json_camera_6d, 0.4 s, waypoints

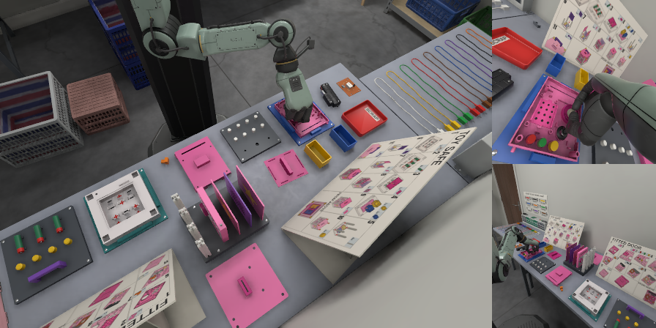R 161 -158 908, -1 45 89, 38 83 -42, 0, tips 22 43 129, 25 67 131, 8 54 76, -14 52 68. Base. Camera 770, 1 -45 -89
{"arm": {"position": [0.161, -0.158, 0.908], "rotation": [0.925, -0.335, 0.181, 0.381, 0.825, -0.417], "gripper": 0.000, "thumb": [0.022, 0.043, 0.129], "index": [0.025, 0.067, 0.131], "middle": [0.008, 0.054, 0.076], "ring": [-0.014, 0.052, 0.068]}, "base": [0.000, 0.000, 0.000]}

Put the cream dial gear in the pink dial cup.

{"arm": {"position": [0.161, -0.157, 0.910], "rotation": [0.925, -0.336, 0.180, 0.381, 0.825, -0.418], "gripper": 0.000, "thumb": [0.022, 0.049, 0.126], "index": [0.026, 0.060, 0.127], "middle": [0.008, 0.053, 0.076], "ring": [-0.014, 0.052, 0.068]}, "base": [0.000, 0.000, 0.000]}
